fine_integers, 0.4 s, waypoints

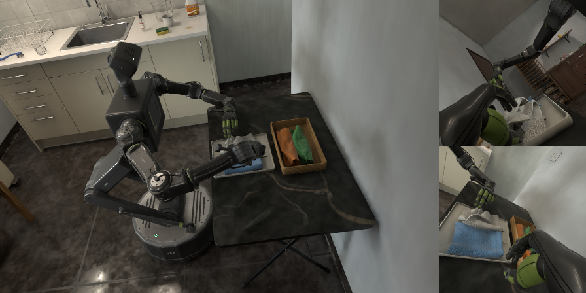R 522 -294 149, 0 17 -99, 35 92 16, 12, tips 15 33 124, 24 60 125, 6 61 125, -10 40 66, -22 39 59. L 421 -13 50, -1 -78 -62, -1 62 -78, 40, tips 15 -19 124, 23 -75 125, 6 -74 125, -10 -40 66, -22 -39 60. Base. Camera 525 -1177 1029, -10 74 -66, 99 0 -15
52198,-29378,14913,-5498,-30542,-2664,1239,1524,3303,12423,2360,6028,12518,625,6057,12492,-1003,4010,6600,-2157,3932,5914,42122,-1343,5023,1,-28209,13563,4033,1484,-1890,12443,2347,-7465,12521,648,-7381,12524,-979,-4037,6631,-2150,-3921,6003,0,0,0

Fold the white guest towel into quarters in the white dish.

52200,-29376,14904,-5496,-30542,-2668,1259,1507,3261,12401,2378,5990,12527,627,6063,12490,-1011,4025,6603,-2117,3945,5912,41471,-4765,4605,10,-28203,13575,4043,1498,-1861,12444,2344,-7474,12519,652,-7404,12527,-984,-3967,6577,-2115,-3951,5923,2,-22,0
